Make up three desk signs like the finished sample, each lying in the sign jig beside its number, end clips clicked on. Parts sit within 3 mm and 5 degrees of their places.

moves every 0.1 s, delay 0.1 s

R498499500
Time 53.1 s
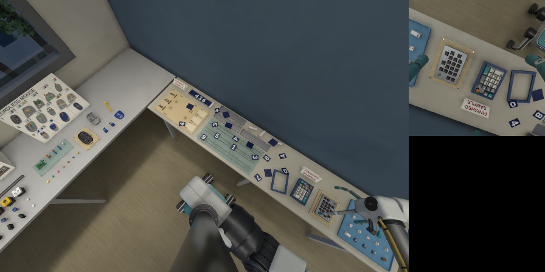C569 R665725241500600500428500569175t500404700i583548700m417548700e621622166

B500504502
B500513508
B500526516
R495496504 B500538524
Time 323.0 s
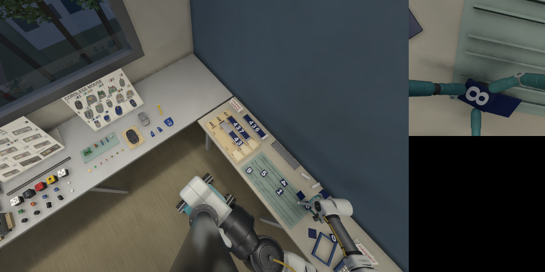C569 R656784244501600499471501596037t500477666i523512667m477512668e629662170

R442493561500523501500e514509540
R442495561500525501500e514509545
R442495561500527500500
R442496561500527500500
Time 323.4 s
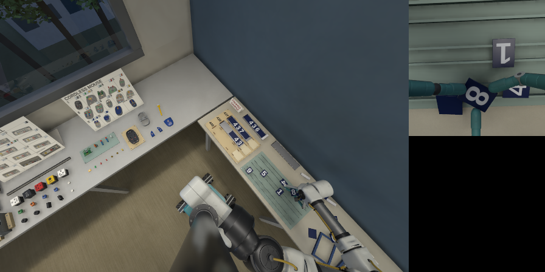C569 R638782264500600499496501600037t500477666i523512667m477512667e633665182

R442497561500528500500
R442499561501528501500e505517558
R442500561500528501500
R443501561500527501500
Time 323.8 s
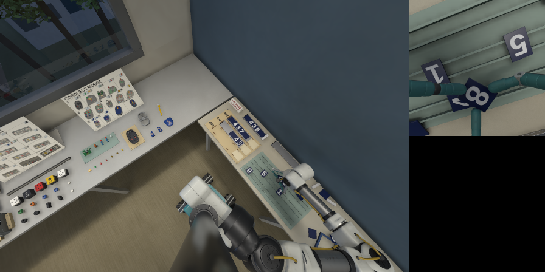C569 R620782283500600499527501596037t500477666i523512667m477512667e636670200

R443501561500527500500
R442503561500526500500
R442503561501525500500e483523568
R442505560500524500500e479522567
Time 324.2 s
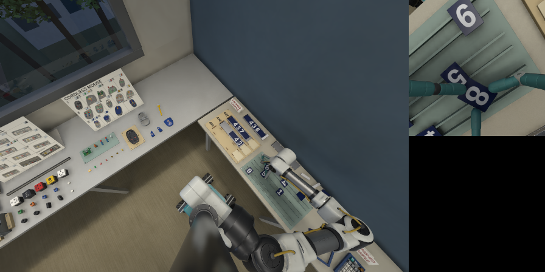C569 R602783302499600498554502584037t500477666i523512667m477512667e635677221

R443506561500522500500e474521567
R443508560500520500500t500502499m506499498e469523564
R444509559501518500500i495499498e465522562
R451510550501514500500
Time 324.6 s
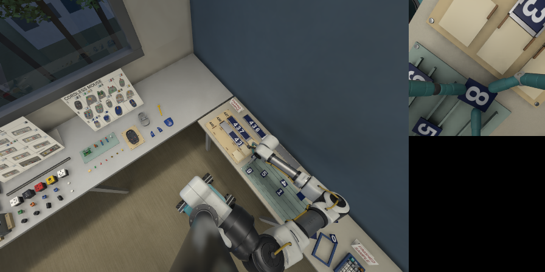C569 R584785321499600498573502568037t500477666i523512667m477512668e627684243

R461510539501510500500
R476507524
hold
hold
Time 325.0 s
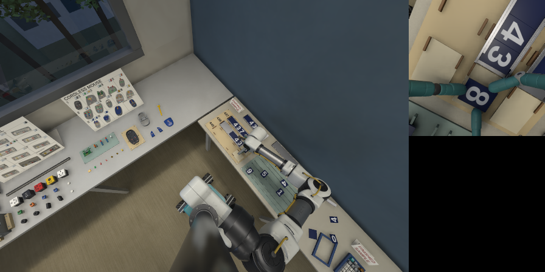C569 R573788333499600498580502560037t500477666i523512667m477512668e618690257

hold
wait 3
R500500500
hold
R500500500499500499500
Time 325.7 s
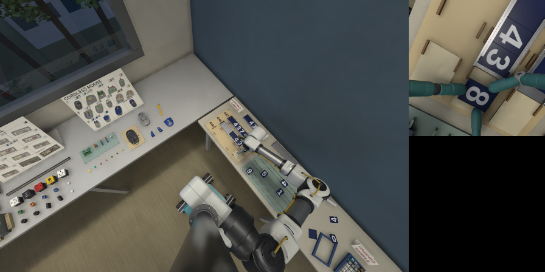C569 R572789334498600499580502560037t500477666i523512667m477512668e617690258

hold
hold
Ri494499498
hold
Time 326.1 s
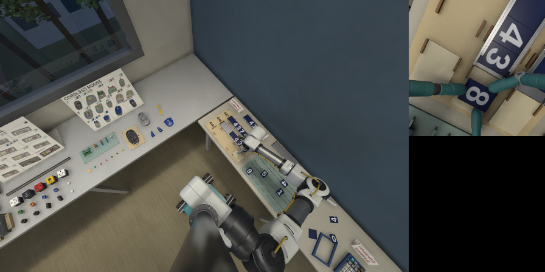C569 R573789334499600498580502560037t500477666i523512667m477512668e617690258

R498499500501501498500
R497501501503502494500m506498498
R496503501503502492500
R497504500
R498503500501501497500
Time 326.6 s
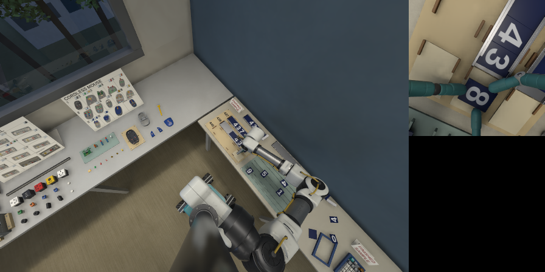C569 R572790334505600500581496558037t500477666i523512667m477512668e616691260

R498502499
R498501499499501502500
R498501499496500505500
R499501500495500507500t500501500i497499499m503499499
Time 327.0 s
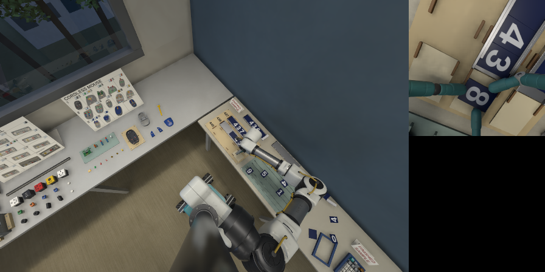C569 R572791334506600501581495558037t500477666i523512667m477512668e615692259

Rt500499500i500499500m501500500
R499500500498500503500i501500500m499500500
Rt500498500i502501500m498501500
Rt500497500i503502500m497502500
